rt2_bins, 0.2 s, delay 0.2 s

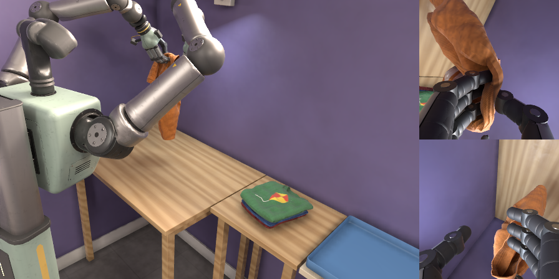R 606 -194 507, 58 24 -78, -82 17 -55, 48, tips 0 -33 145, 23 32 147, 0 32 147, -23 32 147. L 607 -38 506, 58 -25 -78, 82 19 55, 0, tips 0 5 143, 23 -3 144, 0 -12 147, -23 -4 144. Base. Camera -514 -851 788, 80 41 -43, 48 -87 6

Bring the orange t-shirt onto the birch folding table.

0 128 115 130 136 135 131 147 128 127 128 128 129 128 128 129 128 128 129 128 128 128 129 133 129 127 255 128 128 128 128 128 128 128 128 128 128 128 128 128 128 128
